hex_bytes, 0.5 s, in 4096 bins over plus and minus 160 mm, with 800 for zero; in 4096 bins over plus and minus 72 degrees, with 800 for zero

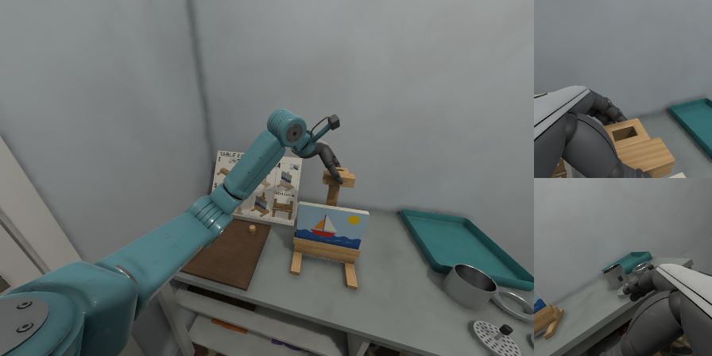R 411 451 -35, -51 27 82, 83 -9 54, 96, tips 15 -12 123, 21 106 124, 4 106 125. L 202 211 464, 63 76 -16, -26 0 -97, 66, tips 15 -4 125, 21 -85 126, 4 -86 125. Base. Head 38 26. Camera 535, 0 44 90, 100 0 0

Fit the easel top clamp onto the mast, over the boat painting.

8008008008008008000008008008008008008008008008007977D789180280D80275C800800800800800800800800800800800800800800
